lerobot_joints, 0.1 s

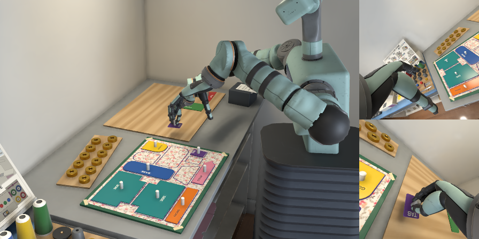R joints 64 46 -61 105 76 -123 145, 535 -178 73, 0 0 -100, 80 -60 0, 5, tips 12 30 104, 20 48 106, 6 49 105. L joints 3 104 37 117 125 -95 65, 418 374 373, 0 0 -100, -100 0 0, 81, tips 13 10 103, 18 -89 104, 3 -90 105. Torso joints 222. Base. Camera 327 1431 885, 10 -89 -44, -99 -12 0
{"right_j1.pos": 63.7, "right_j2.pos": 45.8, "right_j3.pos": -61.0, "right_j4.pos": 104.8, "right_j5.pos": 76.2, "right_j6.pos": -123.5, "right_j7.pos": 144.5, "right_grip.pos": 7, "right_thumb_x.pos": 12.3, "right_thumb_y.pos": 30.5, "right_thumb_z.pos": 104.4, "right_index_x.pos": 20.0, "right_index_y.pos": 48.2, "right_index_z.pos": 105.9, "right_middle_x.pos": 5.7, "right_middle_y.pos": 48.5, "right_middle_z.pos": 105.2, "left_j1.pos": 2.5, "left_j2.pos": 104.5, "left_j3.pos": 37.1, "left_j4.pos": 116.6, "left_j5.pos": 124.5, "left_j6.pos": -95.2, "left_j7.pos": 64.6, "left_grip.pos": 100, "left_thumb_x.pos": 12.7, "left_thumb_y.pos": 10.4, "left_thumb_z.pos": 103.3, "left_index_x.pos": 17.8, "left_index_y.pos": -89.1, "left_index_z.pos": 104.3, "left_middle_x.pos": 3.4, "left_middle_y.pos": -89.5, "left_middle_z.pos": 105.2, "t1.pos": 222.0, "forward.pos": 0.0, "left.pos": 0.0, "turn_left.pos": 0.0}

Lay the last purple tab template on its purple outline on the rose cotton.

{"right_j1.pos": 62.7, "right_j2.pos": 48.0, "right_j3.pos": -60.1, "right_j4.pos": 109.6, "right_j5.pos": 70.8, "right_j6.pos": -114.6, "right_j7.pos": 129.7, "right_grip.pos": 0, "right_thumb_x.pos": 13.1, "right_thumb_y.pos": 35.7, "right_thumb_z.pos": 102.9, "right_index_x.pos": 19.1, "right_index_y.pos": 44.3, "right_index_z.pos": 104.7, "right_middle_x.pos": 5.6, "right_middle_y.pos": 47.0, "right_middle_z.pos": 104.7, "left_j1.pos": 2.5, "left_j2.pos": 104.5, "left_j3.pos": 37.1, "left_j4.pos": 116.6, "left_j5.pos": 124.5, "left_j6.pos": -95.2, "left_j7.pos": 64.7, "left_grip.pos": 100, "left_thumb_x.pos": 12.7, "left_thumb_y.pos": 10.4, "left_thumb_z.pos": 103.3, "left_index_x.pos": 17.8, "left_index_y.pos": -89.1, "left_index_z.pos": 104.3, "left_middle_x.pos": 3.4, "left_middle_y.pos": -89.5, "left_middle_z.pos": 105.2, "t1.pos": 221.9, "forward.pos": 0.0, "left.pos": 0.0, "turn_left.pos": 0.0}
